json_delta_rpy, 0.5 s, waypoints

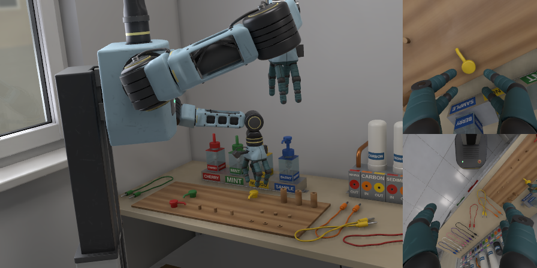R 412 -18 1256, 0 0 -100, 0 100 0, 112, tips 19 -66 131, 19 66 131, -19 66 131, -19 -66 131. L 402 435 870, -1 -1 -100, -37 93 0, 45, tips 19 31 131, 19 -31 131, -19 -30 130, -19 31 131. Base. Camera 112 -1282 1482, 6 97 -24, 99 -8 -8

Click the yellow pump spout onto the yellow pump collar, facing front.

{"right": {"position": {"x": -0.5, "y": 0.1, "z": 0.1}, "rotation": {"roll": 0.0, "pitch": 0.1, "yaw": 0.0}}, "left": {"position": {"x": 3.1, "y": -2.8, "z": -38.5}, "rotation": {"roll": 0.1, "pitch": -0.2, "yaw": 0.4}, "thumb": {"thumb_x": 0.0, "thumb_y": -0.5, "thumb_z": -0.1}, "index": {"index_x": 0.0, "index_y": -0.3, "index_z": 0.0}, "middle": {"middle_x": 0.0, "middle_y": -0.3, "middle_z": 0.1}, "ring": {"ring_x": 0.0, "ring_y": 0.1, "ring_z": -0.1}}, "base": {"forward": -0.1, "left": 0.1, "turn_left": 0.0}}
